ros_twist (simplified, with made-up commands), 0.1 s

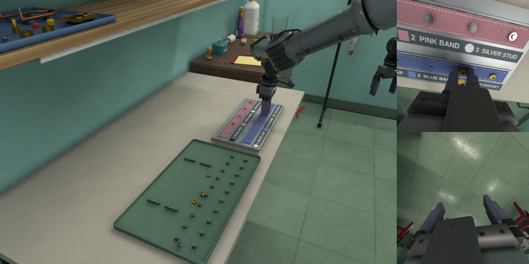R 527 -268 76, 0 0 -100, 0 -100 0, 94. L 550 293 35, 0 0 -100, 77 -64 0, 23. Base. Camera -502 835 627, 83 -19 -52, -23 -97 -1

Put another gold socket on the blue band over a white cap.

right_twist: {linear: {x: 0.000, y: 0.000, z: 0.000}, angular: {x: 0.00, y: 0.00, z: 0.00}}
right_gripper: {position: 0.094}
left_twist: {linear: {x: 0.000, y: 0.000, z: 0.000}, angular: {x: 0.00, y: 0.00, z: 0.00}}
left_gripper: {position: 0.028}
cmd_vel: {linear: {x: 0.000, y: 0.000}, angular: {z: 0.00}}
